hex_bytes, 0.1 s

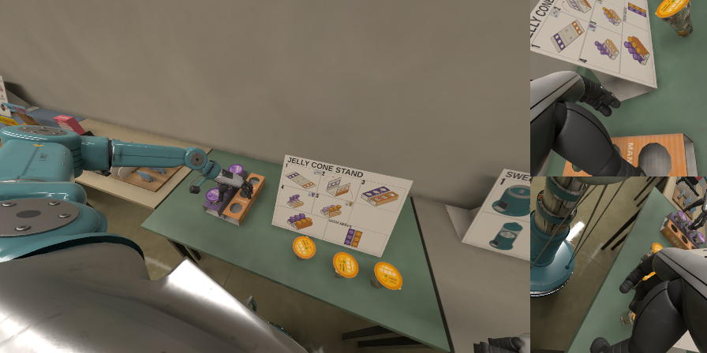R 423 442 -20, 13 99 -6, -89 14 43, 42, tips 15 8 118, 15 86 118, 6 44 74. L -114 536 419, -1 100 0, -99 -1 -17, 93, tips 15 7 124, 22 -101 125, 4 -100 125. Base. Head 33 45. Camera 676, 0 71 70, 100 0 0

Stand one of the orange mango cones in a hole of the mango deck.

8008008008008008009018008008008008008008008008008C470D80080080080008A800800800800800800800800800800800800800800
